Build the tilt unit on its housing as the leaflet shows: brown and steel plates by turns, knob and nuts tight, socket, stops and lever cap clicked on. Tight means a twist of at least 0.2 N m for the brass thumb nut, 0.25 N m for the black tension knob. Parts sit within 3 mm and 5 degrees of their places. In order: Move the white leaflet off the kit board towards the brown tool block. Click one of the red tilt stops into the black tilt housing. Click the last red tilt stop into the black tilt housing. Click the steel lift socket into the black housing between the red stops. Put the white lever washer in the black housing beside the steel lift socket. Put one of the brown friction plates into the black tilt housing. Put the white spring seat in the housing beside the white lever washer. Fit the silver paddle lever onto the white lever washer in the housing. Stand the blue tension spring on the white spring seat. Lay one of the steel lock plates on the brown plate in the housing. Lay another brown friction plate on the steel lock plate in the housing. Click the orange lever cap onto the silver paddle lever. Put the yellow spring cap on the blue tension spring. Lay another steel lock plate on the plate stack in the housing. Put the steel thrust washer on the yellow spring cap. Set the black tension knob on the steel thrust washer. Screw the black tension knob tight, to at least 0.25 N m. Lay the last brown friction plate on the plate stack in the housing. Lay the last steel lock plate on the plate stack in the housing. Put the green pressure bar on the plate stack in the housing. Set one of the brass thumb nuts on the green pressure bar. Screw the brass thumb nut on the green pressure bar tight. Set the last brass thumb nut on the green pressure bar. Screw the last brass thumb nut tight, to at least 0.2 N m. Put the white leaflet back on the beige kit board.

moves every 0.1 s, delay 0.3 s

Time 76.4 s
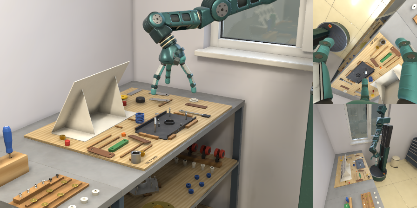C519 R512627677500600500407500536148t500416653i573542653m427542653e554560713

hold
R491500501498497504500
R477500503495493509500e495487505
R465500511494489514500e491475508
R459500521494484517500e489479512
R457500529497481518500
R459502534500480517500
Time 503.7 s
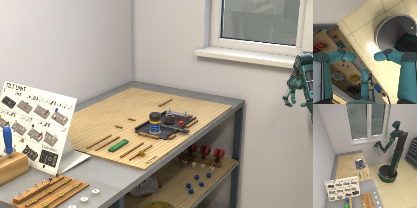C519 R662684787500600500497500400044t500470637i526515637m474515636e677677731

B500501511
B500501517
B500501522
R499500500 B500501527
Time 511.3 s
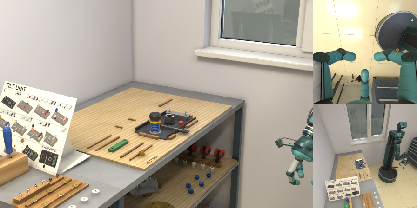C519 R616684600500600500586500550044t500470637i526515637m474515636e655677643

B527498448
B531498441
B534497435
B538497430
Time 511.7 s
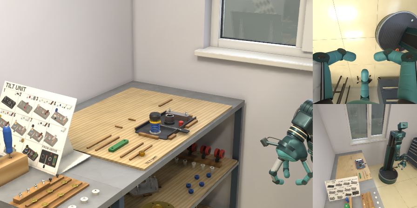C519 R598684602500600500592500539044t500470637i526515637m474515636e644677640

R499500500500501500500 B541496426
B543496422
B545496419
R499500501 B547495418
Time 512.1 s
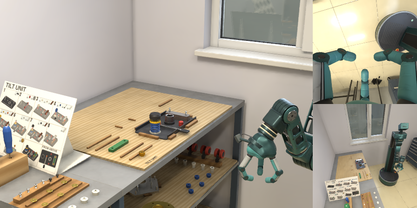C519 R576684607500600500597500522044t500470637i526515637m474515636e626677637

B549495415
B550495414
B550495415
B550495414
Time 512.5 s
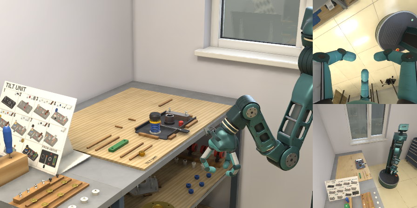C519 R546684622500600500600500498044t500470637i526515637m474515636e603677639

B551495415
B550495416
B549495418
B548495420
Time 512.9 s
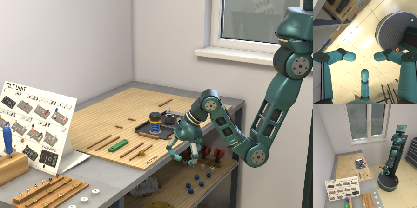C519 R520684645500600500596500472044t500470637i526515637m474515636e579677647

B546495424
B544496428
R501500500 B541496432
B539496436
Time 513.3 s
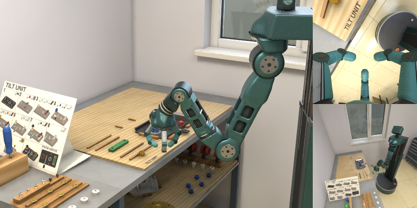C519 R501684673500600500587500450044t500470637i526515637m474515636e558677660

B536497440
B533497448
B529497453
B525498460
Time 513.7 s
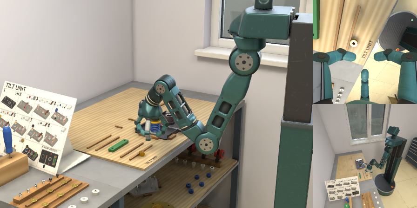C519 R490684698500600500575500434044t500470637i526515637m474515636e544677674

R501499499 B521498469
B517498475
R500499499 B513498481
B509499488
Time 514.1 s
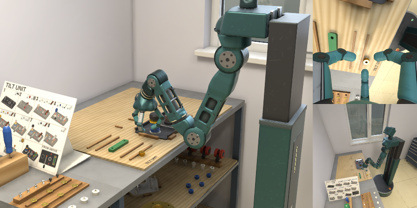C519 R487684716500600500565500424044t500470637i526515637m474515636e537677685

R500500499500499500500 B504499494
hold
hold
hold
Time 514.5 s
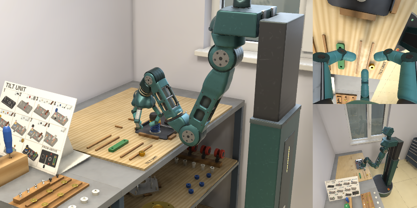C519 R485684722500600500563500422044t500470637i526515637m474515636e534677689

hold
hold
hold
hold
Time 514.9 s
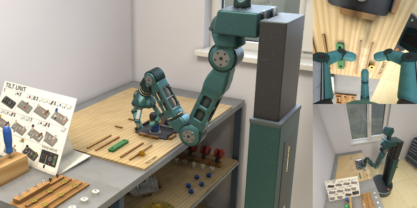C519 R485684722500600500563500422044t500470637i526515637m474515636e534677689

B500500500
B504500501
B513500503
B520500506
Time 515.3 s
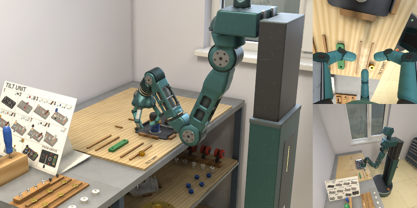C519 R486684722500600500562500422044t500470637i526515637m474515636e534677689

B518500510
hold
hold
hold
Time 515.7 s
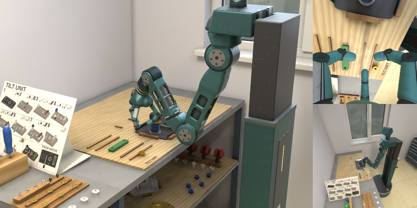C519 R480684726500600500562500422044t500470637i526515637m474515636e529677693

hold
hold
hold
hold
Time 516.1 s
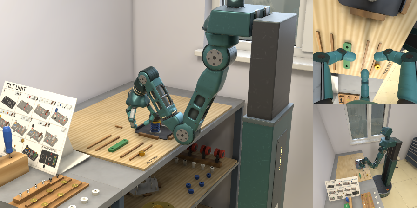C519 R480684724499600500563501423044t500470637i526515637m474515636e528677692

hold
hold
hold
hold
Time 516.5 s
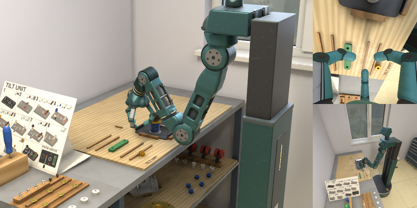C519 R479684725500600500563500422044t500470637i526515637m474515636e528677692

Rt500495505i504502505m496503505
Rt500482513i518510514m482510514
Rt500463516i534520516m466520516
Rt500460510i539523509m461523509
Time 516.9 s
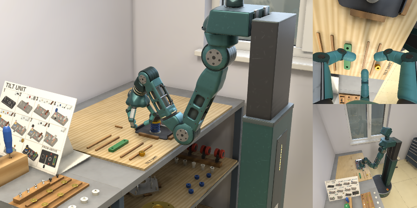C519 R479684725500600500563500422046t500468638i527516638m473516638e528677692

Rt500467502
Rt500482498i514508498m486508498
Rt500492499m495503499
hold
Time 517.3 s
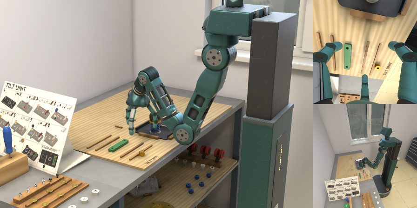C519 R479684725500600500563500422139t500424654i568540654m432539653e528677692

hold
hold
R500496500e500496500
R500490500e500490500
R500486500e500486500
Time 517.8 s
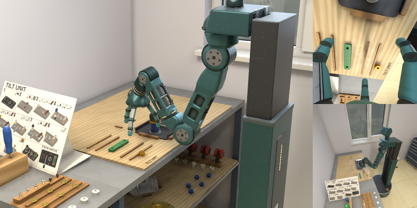C519 R479684725500600500563500422148t500416653i573542652m427542652e528677692

R500488500e501488500
hold
hold
hold
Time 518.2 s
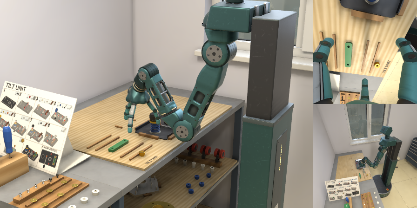C519 R479679725500600500563500422148t500416653i573542652m427542652e528673692

hold
R487501497500495500500t500501500i499499500m501499500
R474504493500489500500t500507500i494496500m506496500
R463511489500484500500t500512500i489494500m511494500
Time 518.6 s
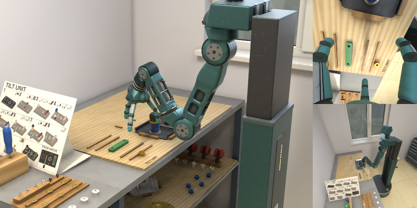C519 R479679725500600500564500423148t500416653i573542652m427542652e528672692

R459518487500483500500t500511500i490494500m510494500
R468525488500487500500t500508500i490494500m510494500
R481527492500492501500t500505500i490494500m510494500
R493519496t500505499i490494500m510494500
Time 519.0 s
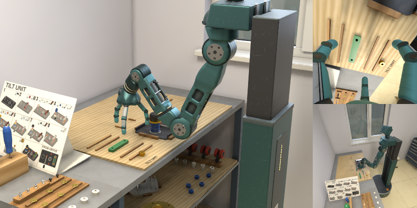C519 R466684721501600500577499437128t500427653i563536653m437536653e524671692

Rt500506499i490494500m510494500
Rt500507500i490494500m510494500
Rt500508500i490494500m510494500
Rt500509500i490494500m510494500
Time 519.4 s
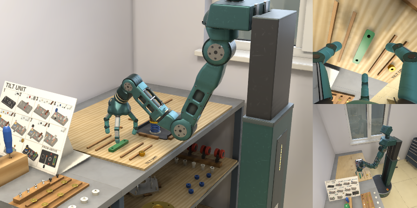C519 R461691719500600500582500442105t500435652i550529653m449529653e525672690

Rt500509500i490494500m510494500
Rt500509500i490494500m510494500
Rt500510500i495497500m505497500
Rt500512500i495497500m505497500
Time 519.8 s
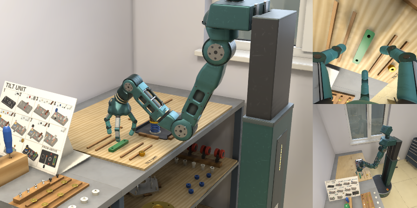C519 R461691719500600500582500442078t500446652i538522653m461522653e526672690

Rt500512500
Rt500502499i496498499m504498499
Rt500508498i487492496m514492496
Rt500504500i499500500m501500500
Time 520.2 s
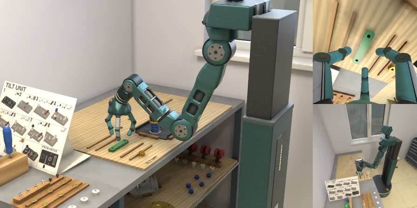C519 R461691719500600500582500442057t500461653i531518653m469518653e526672690

R499507501t500506500i496497499m505497499
R499517501t500500501i506504502m494504502
R499522500500500499500
R499521500
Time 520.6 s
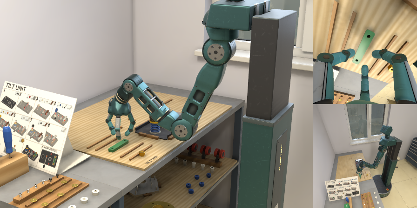C519 R460692719500600500582500442045t500466652i526515651m474515651e526672690

R500517500
R500512500
R500507500
hold
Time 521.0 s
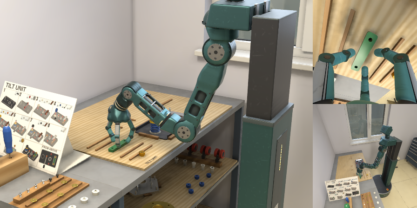C519 R460701719501600500582499442052t500465652i530517653m470517653e529673689

hold
hold
Rt500504500i496498500m504498500
Rt500505500i495497500m505497500
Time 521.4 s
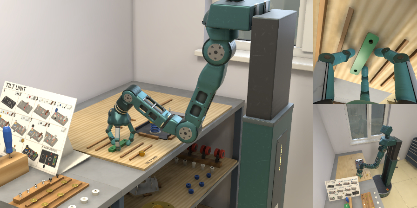C519 R460702719501600500582499442052t500465652i530517653m470517653e530674688

Rt500505500m505497500
Rt500505500i495497500m505497500
R500500500t500505500i495497500m505497500
Rt500502500i495497500m505497500
Rt500499500i495497500m506497499
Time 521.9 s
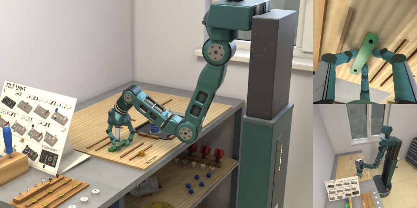C519 R460702719501600500582499442039t500472653i524514653m475514653e530674688

Ri495497500m507496499
Ri495497500m507496499
Ri495497499m506497499
Ri499499499m506497499
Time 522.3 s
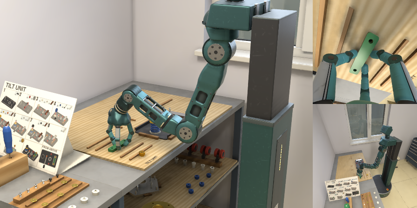C519 R460702719501600500582500442033t500470653i519511653m479512653e530674688

Rm506497499
Rm506497499
Rm506497499
Rm507496499
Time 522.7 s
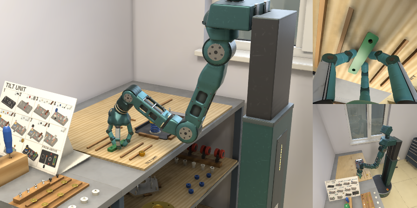C519 R460702719501600500582500442029t500469653i516509652m483510653e530674688

hold
Rm508496498
Rm508495498
Rm508495498
Rm508495498
Rm509495497
Rt500504499i499499500m507496497
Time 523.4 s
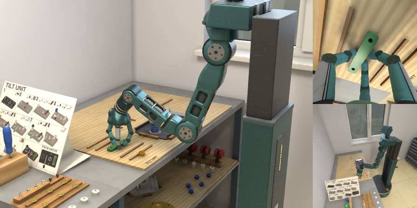C519 R460702719500600500582499442027t500468653i516509652m486508655e530674688

Rt500511496i491495496m515491491
Rt500518493i483490490m522487485
Rt500521491i481489488m525486482
Rt500521492i486492491
